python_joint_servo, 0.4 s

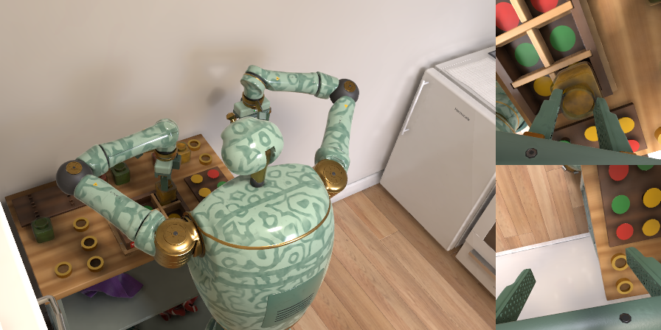R joints 127 48 -94 115 -108 118 -152, 431 -200 1065, 0 0 -100, 0 100 0, 110. L joints 112 34 -92 119 135 -108 -8, 415 108 981, 0 0 -100, 80 -59 0, 39. Torso joints 259. Base. Camera -627 591 2238, 56 -43 -71, -52 -85 10
right.servo_j([2.208, 0.835, -1.649, 2.010, -1.887, 2.062, -2.654])
right.gripper.move(0.110)
left.servo_j([1.963, 0.596, -1.613, 2.075, 2.349, -1.883, -0.132])
left.gripper.move(0.039)
torso.move(0.259)
base.move(0.000, 0.000, 0.000)

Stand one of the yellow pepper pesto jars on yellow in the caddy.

left.servo_j([1.910, 0.596, -1.626, 2.087, 2.278, -1.857, -0.133])
left.gripper.move(0.029)
